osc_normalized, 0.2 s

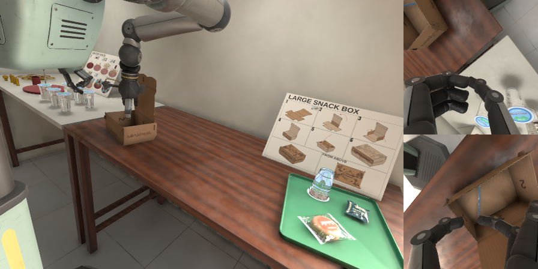R 424 -24 112, 7 8 -99, 90 43 10, 22, tips 0 -21 129, 23 102 129, 0 19 131, -23 103 129. L 540 286 144, 16 -27 -95, -28 91 -30, 0, tips 0 0 145, 23 -11 108, 0 -11 108, -23 -11 108. Base. Camera -305 -440 400, 91 14 -38, 20 -97 13

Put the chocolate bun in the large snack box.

[-0.197, -0.218, 0.017, 0.057, 0.053, 0.098, 0.65, 0.000, 0.000, 0.000, 0.000, 0.000, 0.000, 0.000, 0.000, 0.000, 0.000, 0.000, 0.000, -0.001, -0.004, 0.001, 0.000, 0.000, 0.000, 1.00, 0.000, 0.000, 0.000, 0.000, 0.000, 0.000, 0.000, 0.000, 0.000, 0.000, 0.000, 0.000, 0.000, 0.000, 0.000]
